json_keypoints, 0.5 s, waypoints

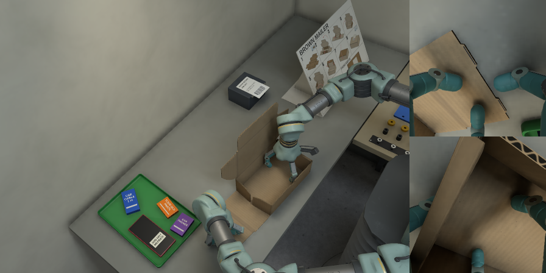R 510 -56 18, 0 -1 -100, 13 99 -1, 92, tips 0 -53 147, 47 26 147, -47 27 147. L 555 269 5, -3 -21 -98, 13 97 -21, 41, tips 0 29 132, 24 -14 133, -24 -14 132. Base. Camera 189 717 1208, 42 -47 -77, -80 -59 -8
{"right": {"points": [510.9, -54.7, 138.0, 503.0, -111.7, 18.9, 517.8, -1.0, 17.2], "thumb": [0.0, -53.5, 146.7], "index": [46.8, 25.7, 146.8], "middle": [-47.4, 27.4, 146.6]}, "left": {"points": [558.0, 294.4, 121.8, 558.8, 298.7, -1.9, 550.9, 240.0, 10.9], "thumb": [0.0, 28.7, 131.6], "index": [24.3, -13.9, 132.8], "middle": [-24.3, -14.2, 132.5]}, "base": [0.0, 0.0, 0.000]}

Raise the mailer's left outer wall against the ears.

{"right": {"points": [510.8, -52.3, 126.2, 501.9, -111.8, 8.6, 517.2, -2.2, 4.1], "thumb": [0.0, -52.8, 146.7], "index": [44.8, 33.6, 147.8], "middle": [-44.3, 26.3, 147.6]}, "left": {"points": [556.6, 279.9, 118.8, 556.5, 281.5, -5.0, 548.2, 222.8, 9.2], "thumb": [0.0, 28.9, 133.1], "index": [24.5, -14.3, 132.8], "middle": [-24.4, -14.4, 132.5]}}
